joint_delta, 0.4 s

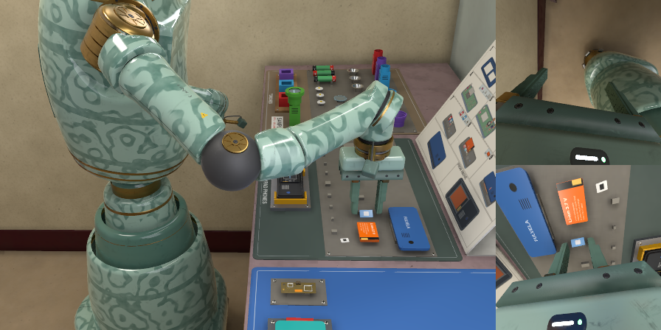R joints 66 44 -60 91 105 -117 -14, 532 -284 823, -1 -1 -100, -100 -3 1, 36. L joints -31 12 4 113 37 -85 26, 169 309 570, -1 -1 -100, 1 -100 1, 110. Torso joints 267. Base. Camera 366 -1147 1433, -6 86 -51, 100 5 -4

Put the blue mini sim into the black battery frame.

R499500500502499501500487 B500500500
